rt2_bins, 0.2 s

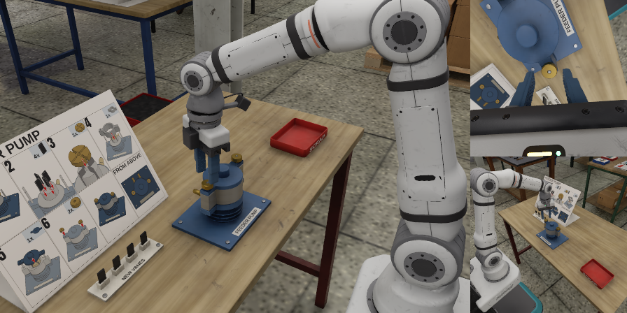R 513 -4 163, 0 0 -100, -87 50 1, 41. Camera 113 694 725, 36 -76 -55, -90 -44 0

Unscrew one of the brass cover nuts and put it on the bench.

0 127 128 115 127 127 116 166
